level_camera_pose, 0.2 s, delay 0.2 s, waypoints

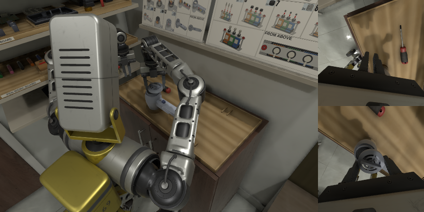R -63 516 717, 0 100 -1, 100 0 6, 70. L -217 524 863, 0 100 0, 98 0 20, 14. Base. Camera 683, -6 67 74, 100 9 0
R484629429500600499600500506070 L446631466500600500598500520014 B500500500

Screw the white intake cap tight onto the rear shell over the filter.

R480631432500600500600500510065 L446631466500600500598500521014
